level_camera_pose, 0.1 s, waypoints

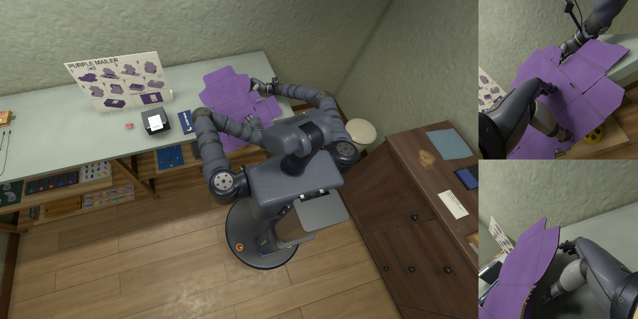R 41 965 933, -88 30 -36, -42 -14 90, 96, tips 15 -12 123, 21 106 124, 4 106 125, -13 107 122, -28 104 102. L 104 1002 691, -11 92 39, 30 40 -87, 96, tips 15 10 123, 21 -102 125, 4 -107 125, -13 -107 121, -28 -104 102. Base. Camera 1810, 2 90 44, 100 -2 0
R510741483412530464458486590096t500500500i500500500m500500500r500500500l500500500 L526750423489592539530540413096t500500500i500500500m500500500r500500500l500500500 B500500500

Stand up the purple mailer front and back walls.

R508741483413531462456486589096 L526750423489592539530540414096t500497501i500496498
